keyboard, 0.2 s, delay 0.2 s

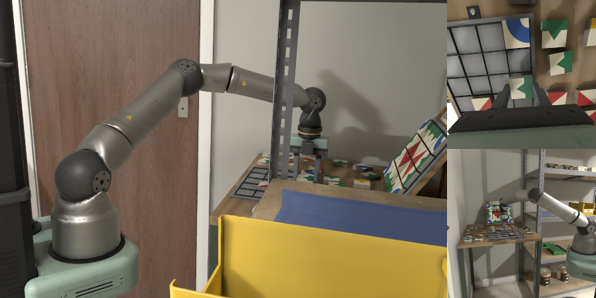R 255 406 1203, 0 100 0, 96 0 -28, 47. Base. Camera 443, 1 27 96, 100 -3 0

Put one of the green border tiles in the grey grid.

> a1 f4 x10
